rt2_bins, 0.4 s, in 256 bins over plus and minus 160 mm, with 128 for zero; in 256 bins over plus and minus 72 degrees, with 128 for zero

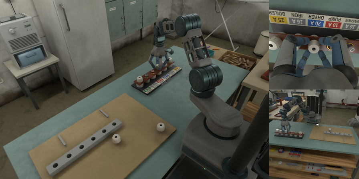R 624 -254 81, 0 0 -100, 65 76 0, 46, tips 0 -32 157, 33 0 157, 0 33 157, -33 0 158. Base. Camera -38 634 771, 56 -53 -64, -72 -69 -4

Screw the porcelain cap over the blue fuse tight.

0 128 128 128 128 128 214 182 128 128 128 128 128 128 128 128 128 128 128 128 128 128 128
